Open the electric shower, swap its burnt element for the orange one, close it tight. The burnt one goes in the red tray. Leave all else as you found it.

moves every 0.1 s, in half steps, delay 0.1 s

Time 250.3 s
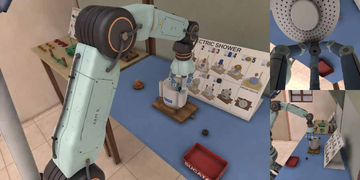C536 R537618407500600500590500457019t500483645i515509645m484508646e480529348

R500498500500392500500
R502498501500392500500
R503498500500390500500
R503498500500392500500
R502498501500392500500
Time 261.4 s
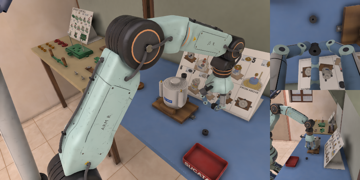C536 R566627384499600500501500600020t500482645i515508645m485509645e494535345

R541556469498596499500
R536558472498596499500
R529560477500594497500
R521560484501586498500
R510556490500564500500
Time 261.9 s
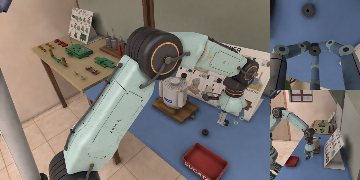C536 R576643376500600500579500561020t500482645i515508645m485509645e504542345

R504554495500540500500
R503544500501518498500
R500532500
R500522500
R500516500
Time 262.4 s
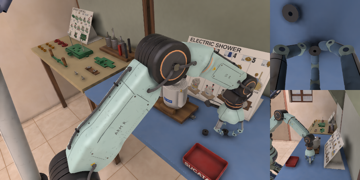C536 R577655375500600500593500537020t500482645i515508645m485509645e509548346

R500508500
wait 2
Rt500513494i483490490m517491491
R500500500499498502500t500505498i494496497m506497497
Rt500499500i501500500m499501500
R500500500t500497500i503501500m498502500
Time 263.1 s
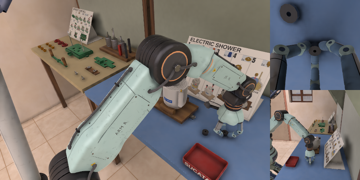C536 R577657375499600500592500538020t500482645i515509645m484509645e510548347

Rt500495500i504502500m497502500
Rt500493501i506504501m494503501
R500498500i506504501
R500486500i504503501m496502501
R499470502
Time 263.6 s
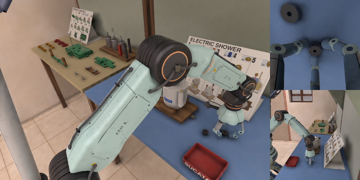C536 R577657375499600500592501539035t500474646i522512646m478513646e510548347

R498446506501506498500t500499500
R493426515500516500500
R482414532500538500500
R472412550500562500500
R465416565499580502500
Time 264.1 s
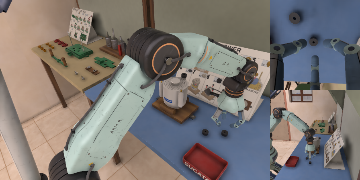C536 R575640379500600501597500524039t500472646i524514646m476514646e504542346

R460420574499592502500
R459422575500598500500
R459426575500598500500
R458432580500598500500
R454438584502600501500
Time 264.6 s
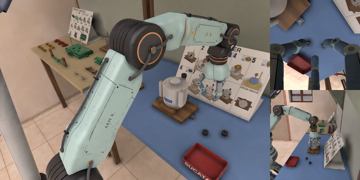C536 R565618399500600500582500442039t500472646i524514646m476514646e495538350

R451456589502600501500
R451476589502598501500
R452490590500598500500
R454498584500596500500
R464512566502578501500
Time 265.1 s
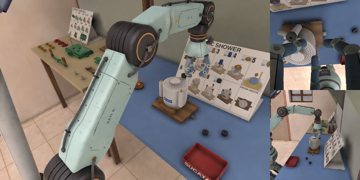C536 R552607423500600500502500400039t500472646i524514646m476514646e492543360

R475524547502556501500
R485538524500530500500
R494546511500510500500
R499538502
R500526500
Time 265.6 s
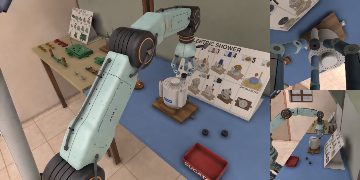C536 R546615434500600499458499409039t500472646i524514646m476514646e492548367

R500512500
hold
hold
R500500500500498500500t500505500i496497500m505497500
R500500500502494501500t500511500i491494500m510494500
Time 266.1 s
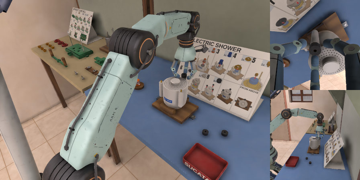C536 R546619434500600500459500409039t500473646i523514646m476514646e492548367

R500500500502494501500t500511500i490494500m510494500
R500498500500494500500t500503499i496498498m504498498
R500500500500492500500t500508495i488493493m512493493
R500500500500486500500t500517491i479488487m521488486
R500498500501452498500t500520490i475485484m525486484
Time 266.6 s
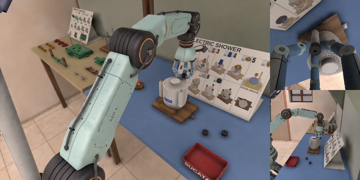C536 R546619434499600500465500406021t500482645i516510645m484509646e492548367

R500498500501412498500t500519490m524487484
R500498500500396500500i477486485
R500498500500392500500
R500498500500392500500
R500498500500392500500
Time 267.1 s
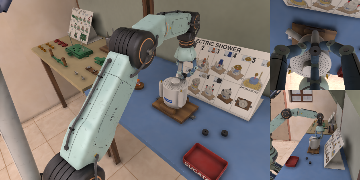C536 R546619434500600500548500412019t500483645i515509645m484508645e492548367

R500498500500392500500
R500498500500392500500
R500498500500394500500
R500498500500394500500
R500498500502392501500
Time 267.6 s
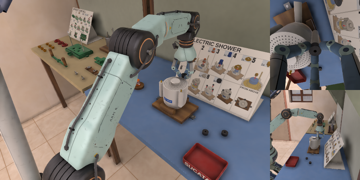C536 R546619434500600500600500495019t500483645i515509645m484508645e492548367

R500498500502392501500
R500498500500390500500
R500498500501392498500
R500498500500392500500i478485485m524488484
R500498500500392500500
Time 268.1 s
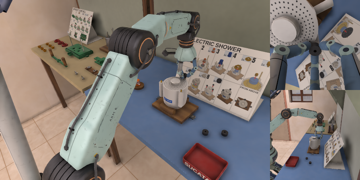C536 R546619434500600500555500584019t500483645i515509645m484508645e492548367

R500498500500394500500
R500498500500394500500
R500498500500394500500
R500498500500392500500
R500498500500392500500
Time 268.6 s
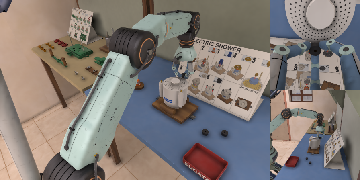C536 R546619434499600500458500591019t500483645i516508645m485509645e492548367

R500496500501392498500
R500496500501394498500i476487484m523486485
R498498499500392500500
R500498500500392500500
R500498500500392500500
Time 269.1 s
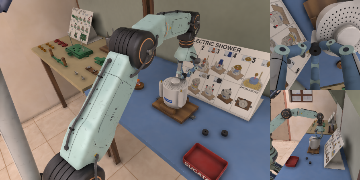C536 R546619434500600500401500511019t500483645i516509645m485509645e492548367

R500498500500392500500
R500498500500402500500
R500498500500438500500
hold
hold
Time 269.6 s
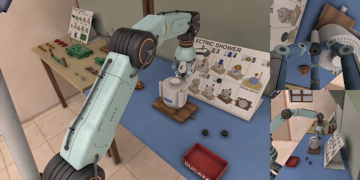C536 R546619434500600500422499437019t500483645i516509645m485509645e492549367

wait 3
R500496500
hold
hold
R501496498501502498500t500509496i487492494m512493494
R501496498500506500500t500499500i499500500m501500500
R500496500500510500500t500498500i502501500m498501500
R500498500500516500500t500496500i503502500m497502500
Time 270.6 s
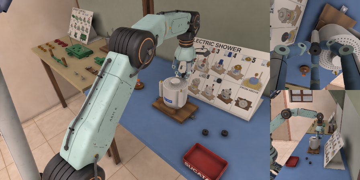C536 R546618434500600500421500439021t500482646i517509646m484509646e492548367

R500498500500550500500i503502499m497501499
R500500500500588500500
R500502500500606500500t500498500i502502500m497501500
R500502500500608500500t500497501i502501501
R500500500500608500500i502501501m498501501
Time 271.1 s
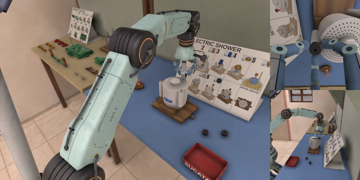C536 R546618434500600500400500493030t500477646i520511645m480511646e492548367

R500500500500608500500m498501501
R500500500502608501500t500499500
R500500500500608503500
R500500500499608502500t500499500
R500502500500606500500
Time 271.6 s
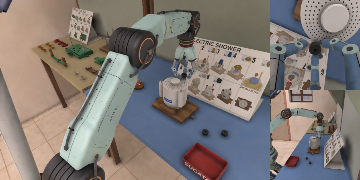C536 R546618434499600501443499582035t500475646i522512646m478513647e492548367

R500500500500608500500
R500498500500610500500
R500500500500608500500
R500500500500608500500
R500500500499606502500
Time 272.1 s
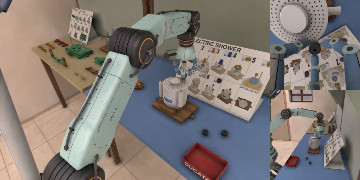C536 R546618434500600500541500591035t500474647i522512646m478513647e492548367

R500500500499610502500
R500500500500610500500
R500500500501606498500
R500500500500608500500
R500500500500608500500
